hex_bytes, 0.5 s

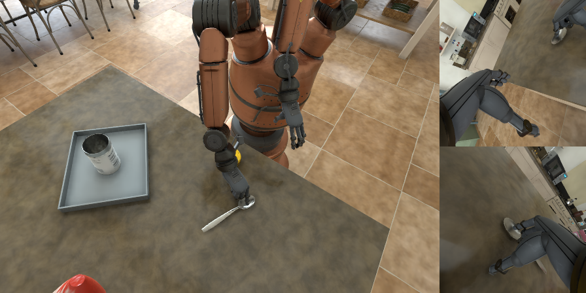R 88 728 345, 1 100 -1, 59 -1 -81, 58, tips 13 -8 104, 14 86 105, 5 37 62, -9 34 56. L 239 622 506, 0 100 0, -40 0 92, 81, tips 13 19 99, 18 -97 100, 3 -97 100, -10 -98 98. Camera 744, 3 81 58, 100 -4 0

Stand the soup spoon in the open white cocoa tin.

51691E6B57E2805868B968128FE75C807750780800800800800800800801800800800800800000800800800800800800800800800800800800
